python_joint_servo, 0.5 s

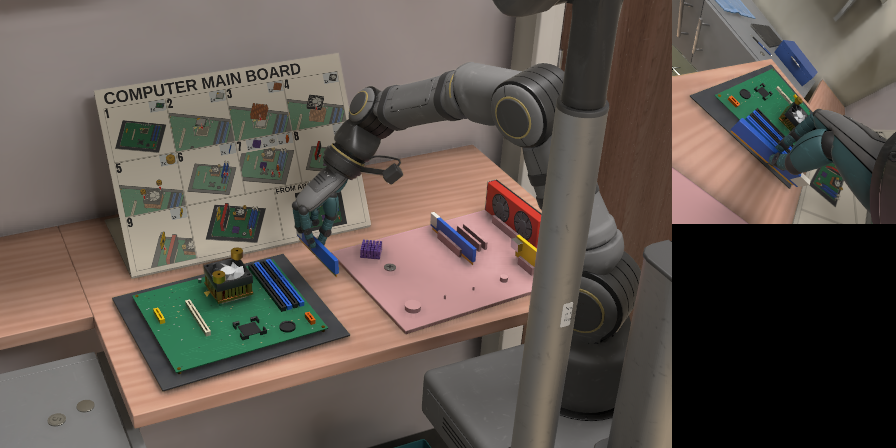R joints -34 19 -15 100 48 60 -98, 419 251 952, 0 -1 -100, -6 100 -1, 0, tips 13 30 105, 14 45 106, 6 37 55. Torso joints 502. Base. Camera -859 780 1831, 78 -34 -52, -40 -92 1
arm.servo_j([-0.587, 0.339, -0.257, 1.739, 0.832, 1.045, -1.705])
arm.gripper.move(0.000)
arm.move_thumb(0.013, 0.030, 0.105)
arm.move_index(0.014, 0.045, 0.106)
arm.move_middle(0.006, 0.037, 0.055)
torso.move(0.502)
base.move(0.000, 0.000, 0.000)

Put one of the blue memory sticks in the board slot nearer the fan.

arm.servo_j([-0.672, 0.467, -0.183, 1.611, 0.847, 0.939, -1.586])
arm.move_thumb(0.014, 0.039, 0.102)
arm.move_index(0.015, 0.037, 0.103)
arm.move_middle(0.005, 0.037, 0.055)
